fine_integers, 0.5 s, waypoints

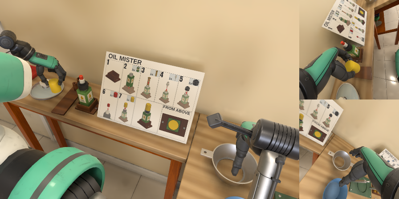R 352 -510 246, 0 0 -100, 100 0 0, 96, tips 15 -12 123, 21 106 124, 4 106 125, -13 107 122, -28 104 102. L 427 232 165, 0 0 -100, -63 77 0, 34, tips 14 -20 124, 24 -69 126, 6 -69 125, -10 -43 56, -22 -42 51. Base. Camera -27 -414 705, 67 30 -68, 43 -90 3
35229,-50982,24582,22211,22215,0,9600,1493,-1202,12307,2112,10563,12425,394,10632,12533,-1255,10667,12163,-2815,10435,10223,42684,23183,16550,10569,-29563,-37,3421,1409,-1986,12425,2443,-6863,12552,570,-6949,12506,-975,-4262,5597,-2186,-4160,5107,0,0,0

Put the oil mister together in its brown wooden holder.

35252,-50988,24567,22197,22202,-26,9600,1493,-1201,12307,2113,10563,12425,394,10631,12533,-1255,10666,12164,-2815,10434,10224,45590,18755,25832,10550,-29529,-54,1915,1691,-4488,11822,2240,-5645,12239,556,-5762,12092,-982,-4290,5556,-2152,-4161,5108,0,-47,-1
